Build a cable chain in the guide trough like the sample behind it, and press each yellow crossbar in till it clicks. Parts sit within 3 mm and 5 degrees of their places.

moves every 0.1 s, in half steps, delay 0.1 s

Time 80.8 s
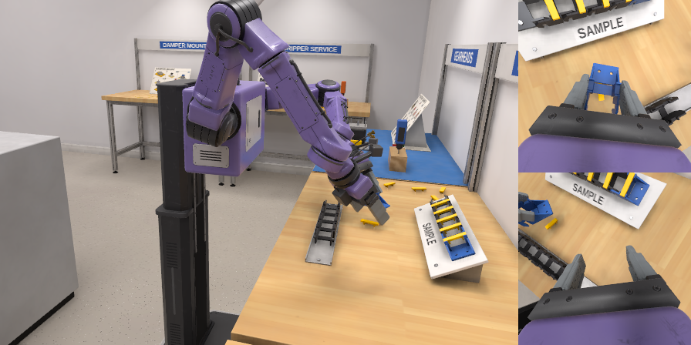C518 R566599475557576529545500411075e483492473 L582613538542576450423500437055e563548646

L424498424498552501500
L425500426500552500500
L423500427500550500500
L423500427500550500500
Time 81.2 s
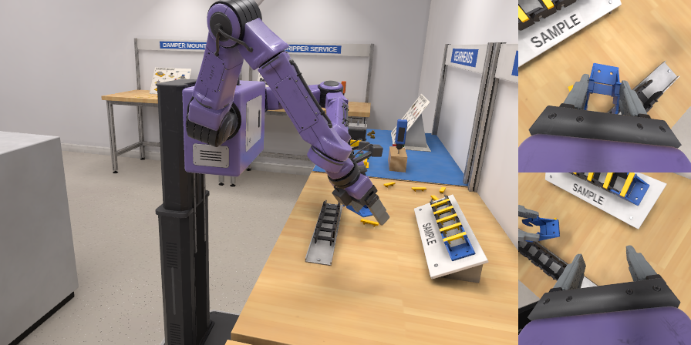C518 R566599475557577529545500411075e483492473 L572613527528575440409500458055e564548641

L423500427498550501500
L423502428498550501500
L423506428498550501500
L421512429500550500500
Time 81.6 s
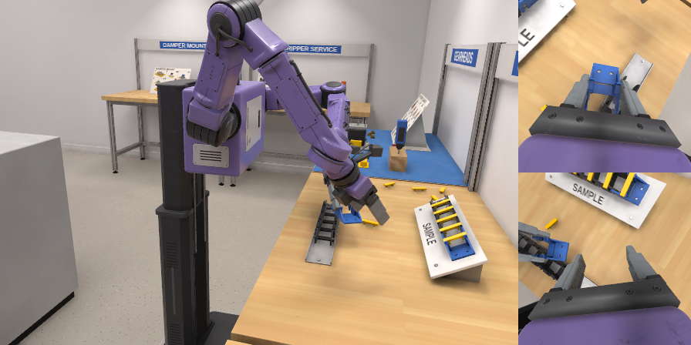C518 R566599475557577529545500411075e483492473 L559613514510575435401500485055e565548631

L421518429500550500500
L424524432500550500500
L435526442498542501500
L449524454498534501500
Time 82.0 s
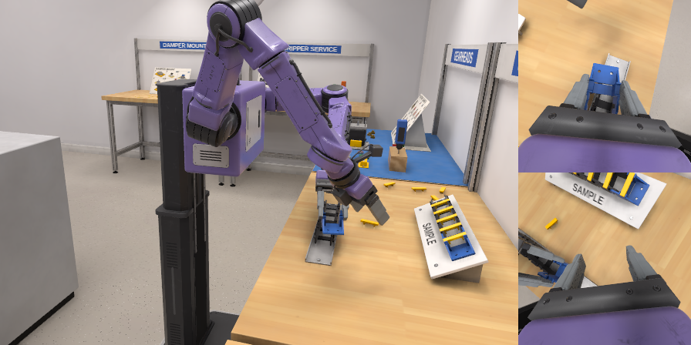C518 R566599475557576529545500411075e483492473 L546617502490576435401500516055e564551617

L467518472498522501500
L481510485500512500500
hold
hold
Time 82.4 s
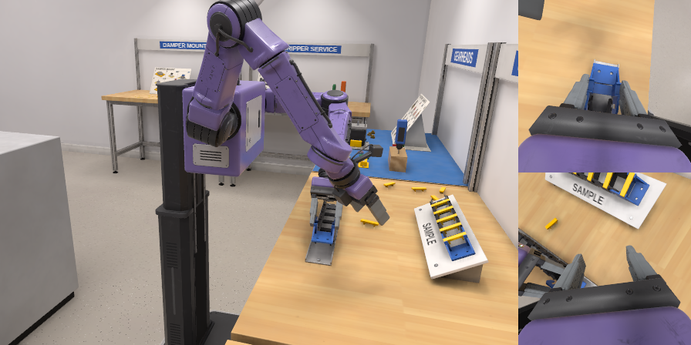C518 R566599475557576529545500411075e483492473 L542619498484575436403500525055e564554613

hold
hold
L501506502
L501514502
L501528502
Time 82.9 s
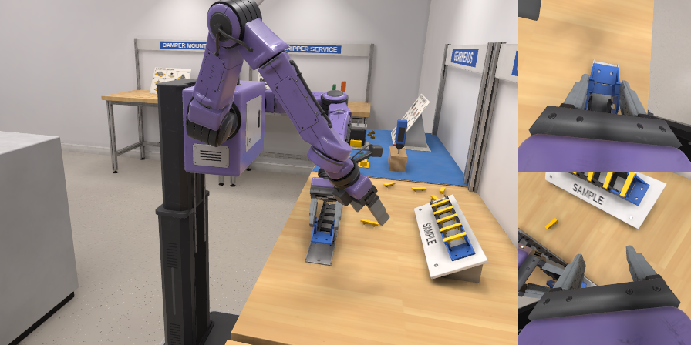C518 R566599475557576529545500411075e483492473 L541620498483575436403500525055e563554612

L501536502
L501542502
L501542502
L501538502
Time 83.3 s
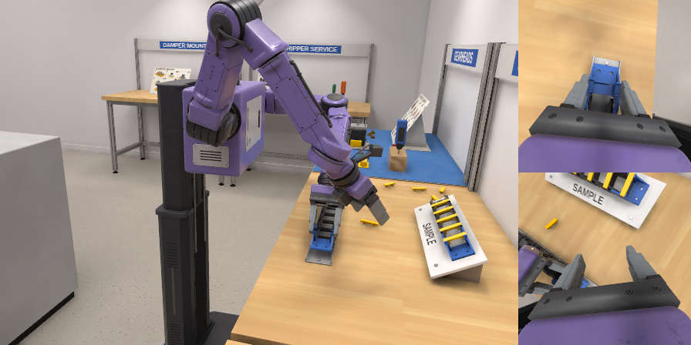C518 R566599475557576529545500411075e483492473 L542626498483575436403500525055e563557611

L500530500
L500518500
hold
hold
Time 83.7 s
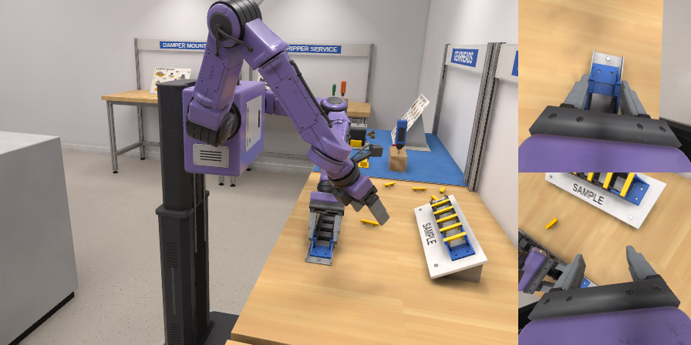C518 R566599475557576529545500411075e483492473 L542630498483575436403500525055e563560611

L499502502
L499502504
hold
L501502502500502500520
L501502502
hold
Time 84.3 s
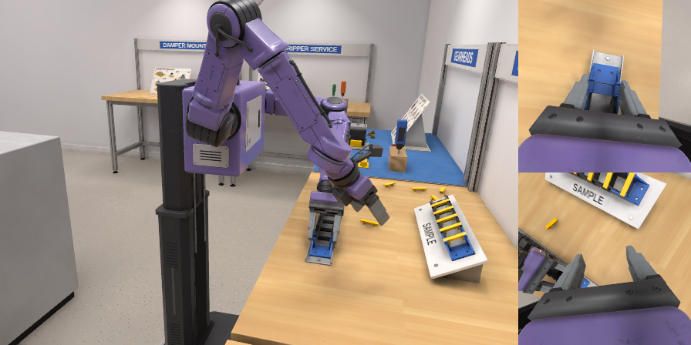C518 R566599475557576529545500411075e483492473 L541630498483575436403500526072e563560611

hold
L500494500
L500476500
L504454501500498500500
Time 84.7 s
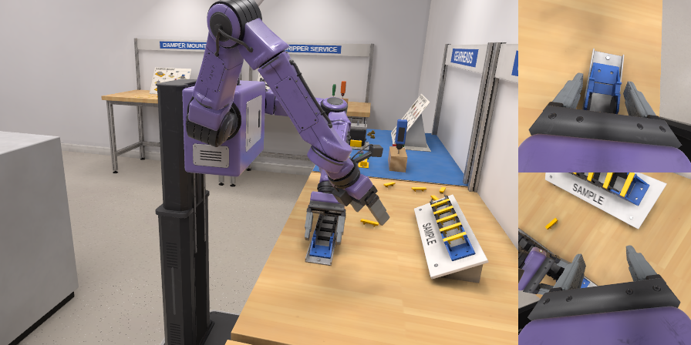C518 R566599475557576529545500411075e483492473 L542630498483575436403500526075e563560612

L520426517500490500500
L540412538500480500500
L566422564500468500500
L585446586500460500461
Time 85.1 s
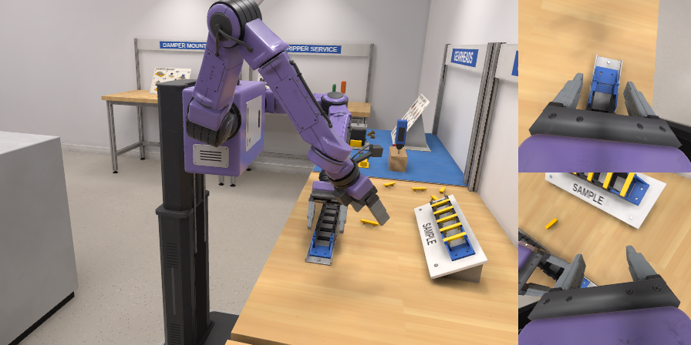C518 R566599474557576529545500411075e483492473 L545619502487575435402500520075e565551619

L599472598501454502500
L605490605501452502500
L608498606501452502500
L608500608502452499500e488500603
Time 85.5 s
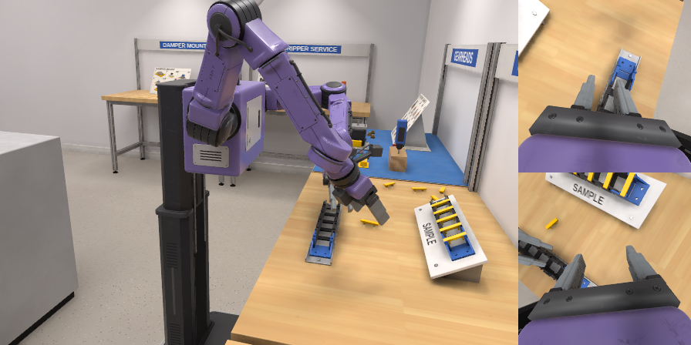C518 R566599475557576529545500411075e483492473 L561613517503575434400500495036e565547636

L606500609502450499500
L607502611502450499500
L607502611500450500500
L607502613500450500500
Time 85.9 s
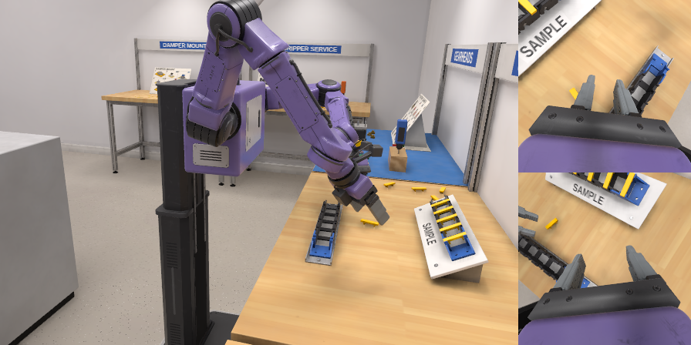C518 R566599475557576529545500411075e483492473 L578613535521575437405500468036e561547652

L607502611500450500500
L607502613502450499500
L607502613502450499500
L606500613502450499500
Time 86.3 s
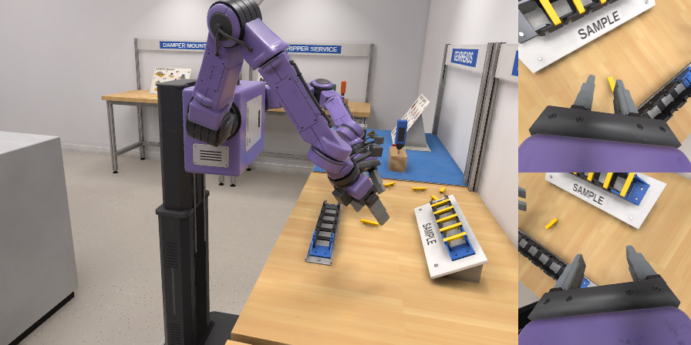C518 R566599475557576529545500411075e483492473 L594613553537575445418499443036e556548663

L606500613500450500500
L604500614500450500500
L604500614500450500500
L604500614502450499500
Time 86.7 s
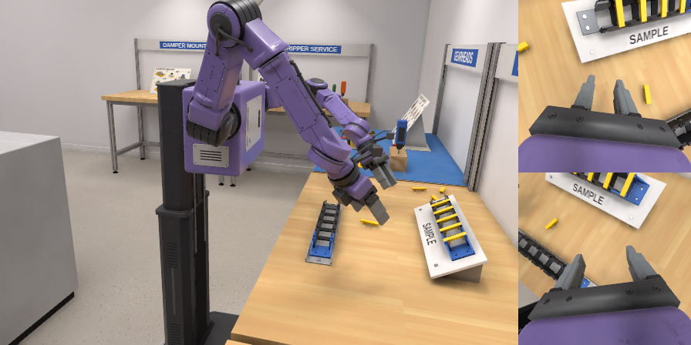C518 R566599475557576529545500411075e483492473 L611613572551575458436499423036e552548670

L604500614502450499500
L602500614502450499500
L602500614500450500500
L600502615500450500500e497510505
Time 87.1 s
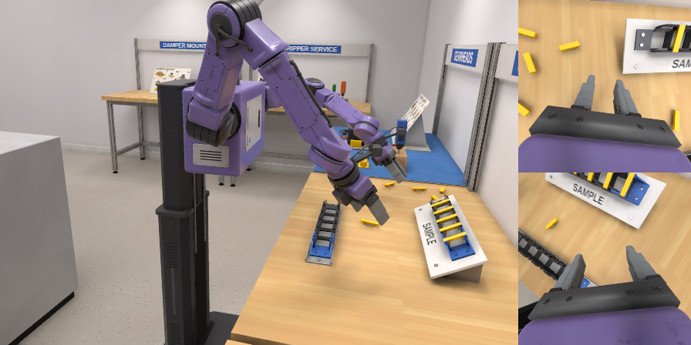C518 R566599475557576529545500411075e483492473 L628614591560575474460500408036e550548673

L599510613500452500500
L597518613502452499500
L594534610502454499500
L588548602502456499500
